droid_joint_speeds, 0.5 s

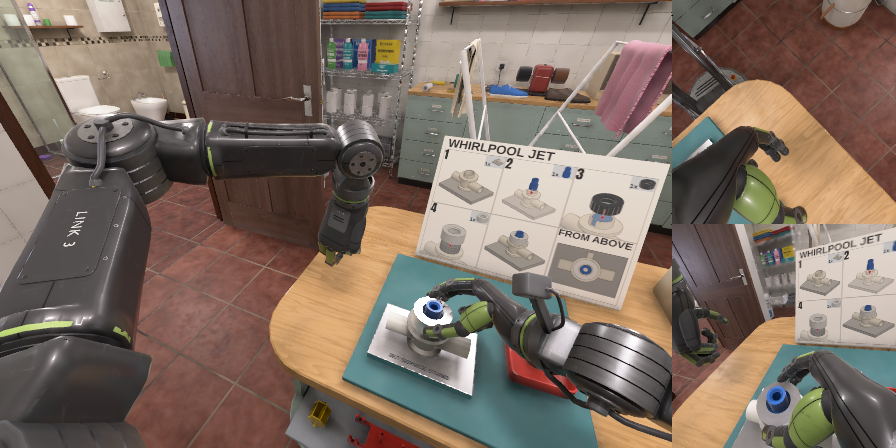R joints 77 35 -83 118 -134 45 -77, 446 72 104, -11 74 -67, 99 16 2, 53, tips 17 12 125, 24 79 125, 6 80 125, -10 42 56, -22 42 51. L joints 116 47 -110 100 95 -90 -131, 518 281 135, 69 12 -71, 72 -11 68, 66, tips 15 -6 124, 24 -88 126, 7 -88 126, -10 -41 66, -22 -39 60. Torso joints 353. Base. Camera 98 47 490, 71 43 -56, 52 -85 0

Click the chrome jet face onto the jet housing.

[-0.01, 0.00, 0.01, 0.00, -0.02, -0.03, -0.01, 0.61, 0.002, 0.002, -0.002, 0.000, 0.000, 0.000, 0.000, 0.000, 0.000, 0.000, 0.000, 0.000, -0.001, 0.000, -0.002, 0.00, 0.00, 0.00, -0.01, 0.00, 0.00, 0.00, 0.31, 0.000, 0.000, 0.000, 0.000, 0.000, 0.000, 0.000, 0.000, 0.000, 0.000, 0.000, 0.000, 0.000, 0.000, 0.000, 0.000, 0.000, 0.000, 0.000]
